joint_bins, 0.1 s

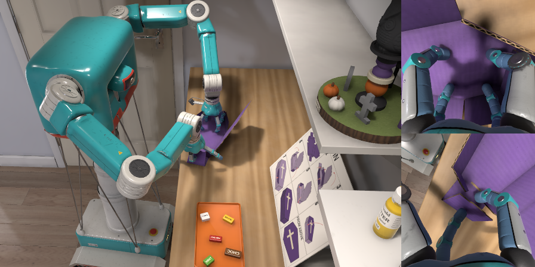R joints 58 43 -68 109 70 -71 83, 406 -93 41, 6 30 -95, 99 -16 1, 126, tips 0 -98 105, 22 0 123, 0 98 106, -12 0 119. L joints 93 34 -112 94 95 -51 22, 440 119 14, 1 -1 -100, -61 79 -1, 69, tips 0 41 123, 42 0 123, 0 -41 123, -42 0 123. Torso joints 487. Base. Camera 558 -1050 998, -10 74 -66, 99 14 1

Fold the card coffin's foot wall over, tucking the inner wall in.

126 131 128 130 128 129 126 255 128 128 128 128 128 128 128 128 128 122 128 130 128 128 128 128 128 128 128 140 128 128 128 128 128 128 128 128 128 128 128 128 128 128 128 128
